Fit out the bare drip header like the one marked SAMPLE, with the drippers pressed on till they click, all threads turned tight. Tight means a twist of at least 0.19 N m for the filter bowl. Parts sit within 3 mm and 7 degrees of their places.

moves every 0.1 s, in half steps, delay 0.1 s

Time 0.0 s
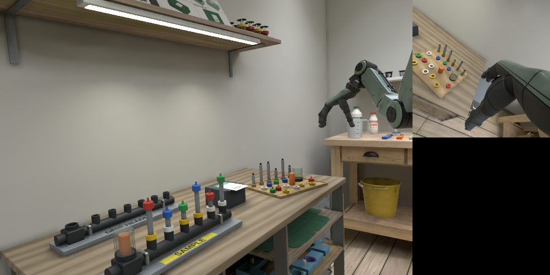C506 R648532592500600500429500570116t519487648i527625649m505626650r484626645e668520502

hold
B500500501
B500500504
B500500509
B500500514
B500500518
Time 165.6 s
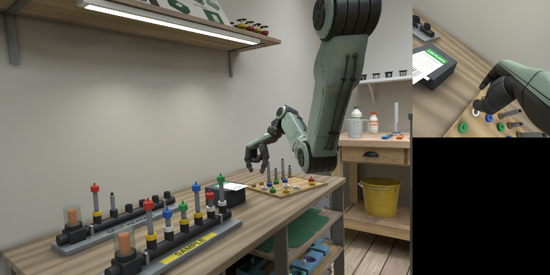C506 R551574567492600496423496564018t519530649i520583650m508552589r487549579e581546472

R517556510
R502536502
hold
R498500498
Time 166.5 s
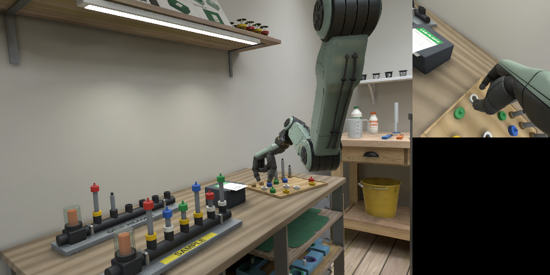C506 R557585570492600496423496564018t519530649i520583650m508552589r487549579e583545473

hold
hold
hold
R502516502
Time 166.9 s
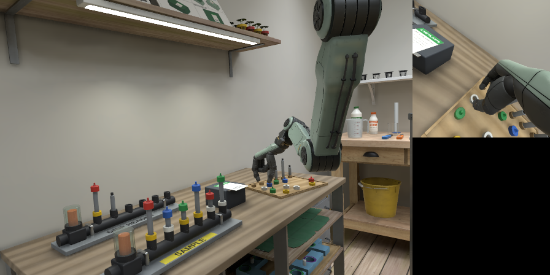C506 R557585570492600496423496564018t519530649i520583650m508552589r487549579e583545473

R502530502
R502532500
R500526498
R500514498
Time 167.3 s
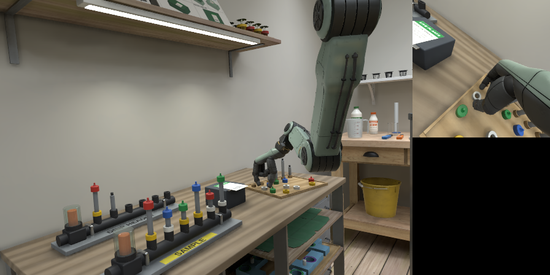C506 R557591570492600495423497564018t519530649i520583650m508552589r487549579e583545472

hold
R500500500
hold
Rt500503500
R500500500t500506500i500497501
hold
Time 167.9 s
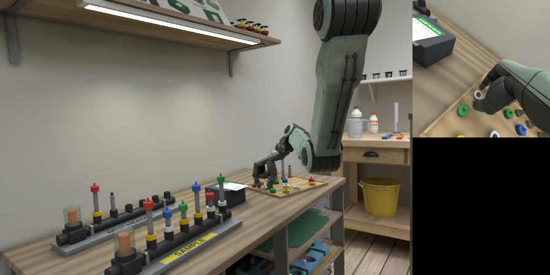C506 R557592570492600496423496564018t519531649i520583650m508552589r487549579e583546472

R500500500t500505500i500495500
Rt500505500i501493500
Rt500505500i501493500
Rt500502499i500497499
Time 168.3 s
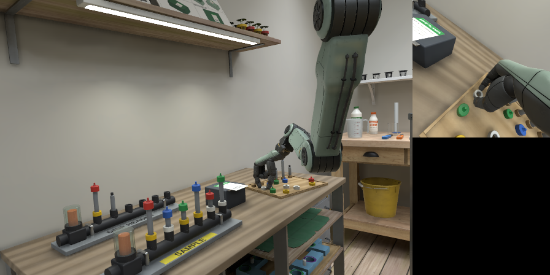C506 R557592570492600496423496564010t519537649i520578651m508552589r487549579e583546472

Rt501506498i501494498m500500498r500500498
R500498500t501510497i501490497m500500496r500500496
R500474500t501511497
R498444500t501512497i502489497m500500496r500500497
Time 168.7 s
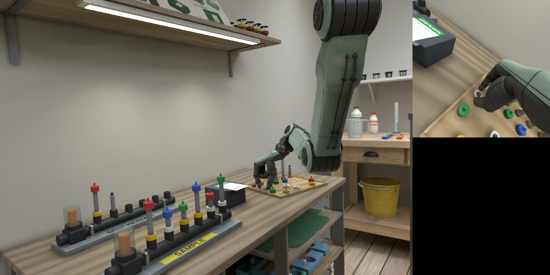C506 R557592570492600496423496564008t520537649i521577650m508552587r487549577e583546472

R487418492m500500496r500500497
R472410483t501511497m500500496r500500497
R449424470m500500496r500501497
R428446457m500500496r500501497
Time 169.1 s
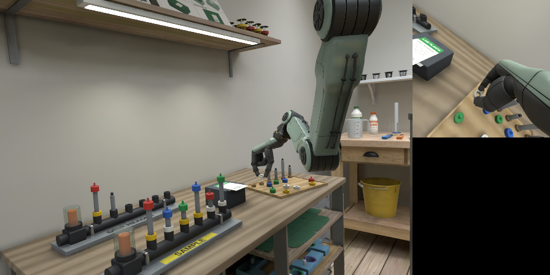C506 R554576568492600496423496564008t520538649i521577650m508552582r487549573e582545473

R414468448
R410484445m500500497r500501497
R408492445
R408492445m500501498r500501498
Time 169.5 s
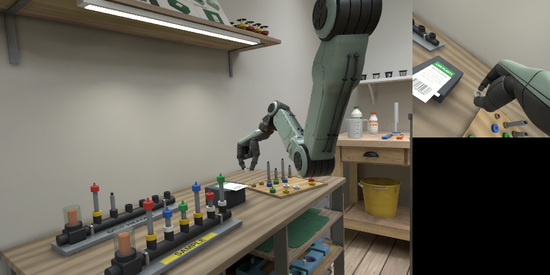C506 R537567558492600496423496564008t520538649i521577650m508552578r487550570e575548467

R410492447
R408492445
R408492445
R410492445
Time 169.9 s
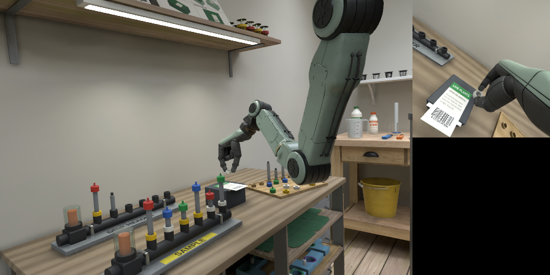C506 R516566545492600496423497564008t520538649i521577650m508553576r487551568e568551460

R410490445
R410490445
R408490445
R408492445
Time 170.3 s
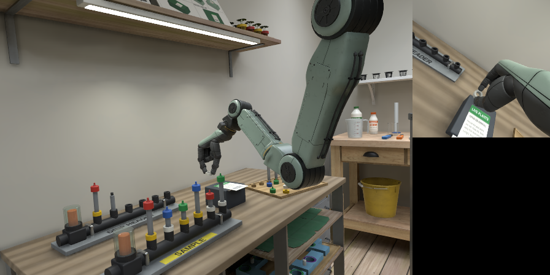C506 R496564533492600496423497564008t520538649i521577650m508553576r487551568e562552455

R410492445
R410490445
R410490447
R408490447
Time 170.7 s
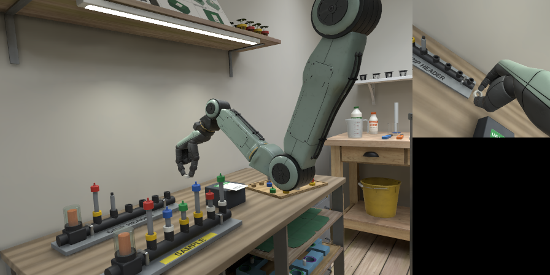C506 R475562521492600496423497564008t520538649i521577650m508553576r487551568e554551452

R408490445
R410490445
R410492445
R410490445
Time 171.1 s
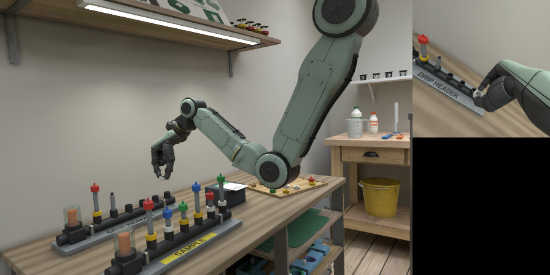C506 R455560508492600496423497564008t520538649i521577650m508553576r487551568e543548450

R410490445
R410492445
R410492445
R414496448
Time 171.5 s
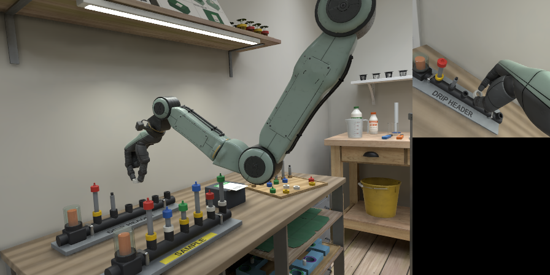C506 R434558496493600496423497564008t520538649i521577650m508553576r487551568e531543447

R430508460
R453516472
R477512487
R494504497
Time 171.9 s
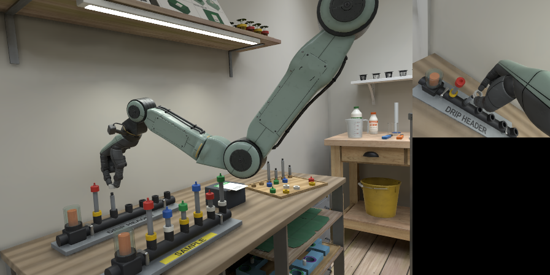C506 R419559487493600496423497564008t520538649i521577650m508553576r487551568e522538444

hold
hold
hold
hold
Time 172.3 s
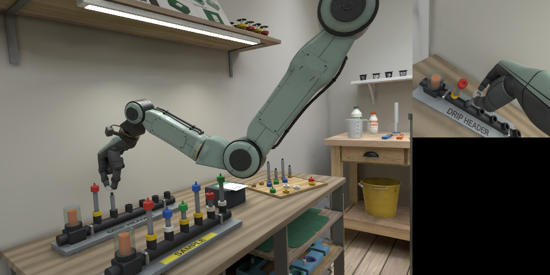C506 R418560486492600496423496564008t520538649i521577650m508553576r487551568e522538444

R504504502
R506510503
R504514502
R502518500
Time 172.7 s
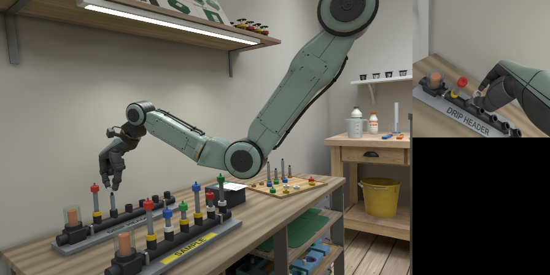C506 R418561487492600496423496564008t520538649i521577650m508553576r487551568e523539444

R500524500
R500528500
R500532498
R502536498
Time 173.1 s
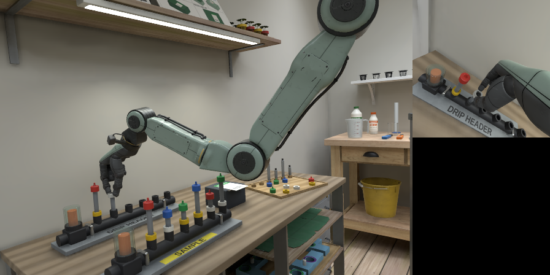C506 R419567487492600496423497564008t520538649i521577650m508553576r487551568e524540444

R500538498
R500536500
R500528500t502511497i501489497m500501499r500501499
R502520500
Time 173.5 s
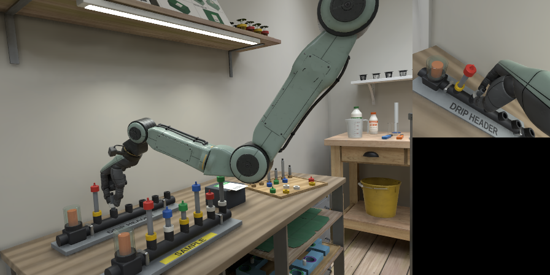C506 R419575487492600496423497564008t520538649i521577650m508553576r487551568e526541443

hold
hold
hold
R498500500
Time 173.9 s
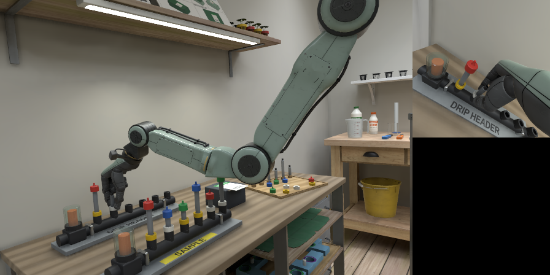C506 R419577487492600496423496564009t521538649i521577650m508554575r487552567e527542442

Rt501508498i501492498
Rt500503499i500497499
R500500500500498500500t500499500i500501500
hold
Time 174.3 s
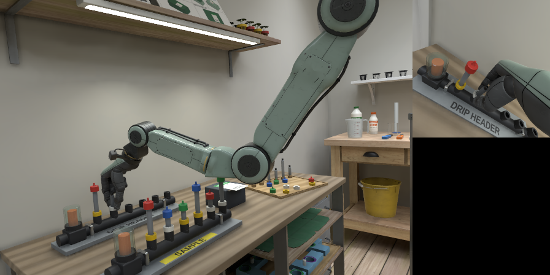C506 R419577486492600496423496564010t521537649i520577650m508554575r487552567e527542442

R500500500500502500500t500499500i500501500
hold
R502496500t500497500i500503500
R509478505t500494500i500504500m500499504r500498504
